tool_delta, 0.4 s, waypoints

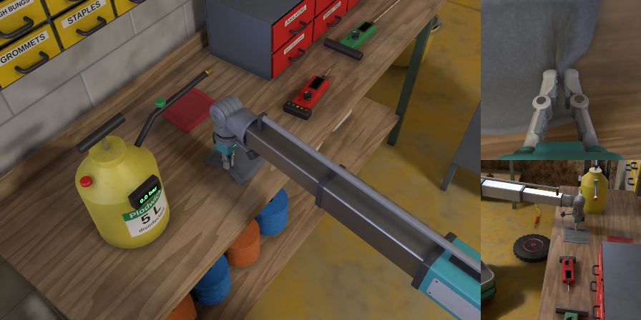R -80 1012 857, -4 100 -6, -62 -8 -78, 4. Camera 1907, -3 76 65, 100 5 0

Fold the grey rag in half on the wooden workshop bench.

R500496491474500500502
